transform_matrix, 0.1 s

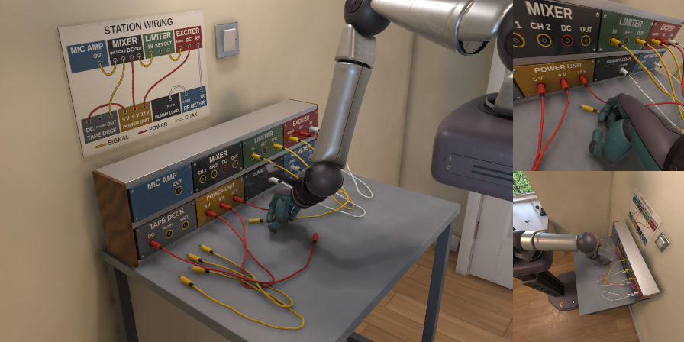R 552 38 8, 33 32 -89, 69 -72 0, 7, tips 18 31 106, 18 62 108, 6 44 74, -10 40 66, -22 39 59. Base. Camera -76 785 594, 61 -68 -41, -76 -65 -3
matrix: 0.640 0.693 0.332 0.552 0.616 -0.721 0.318 0.038 0.460 0.001 -0.888 0.008; gripper: 0.007; thumb: 0.018 0.031 0.106; index: 0.018 0.062 0.108; middle: 0.006 0.044 0.074; ring: -0.010 0.040 0.066; little: -0.022 0.039 0.059
base: 0.000 0.000 0.000

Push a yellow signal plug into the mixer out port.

matrix: 0.640 0.693 0.331 0.557 0.616 -0.721 0.318 0.035 0.459 0.000 -0.888 0.007; gripper: 0.006; thumb: 0.018 0.032 0.106; middle: 0.007 0.044 0.074; ring: -0.010 0.040 0.065; little: -0.021 0.040 0.059
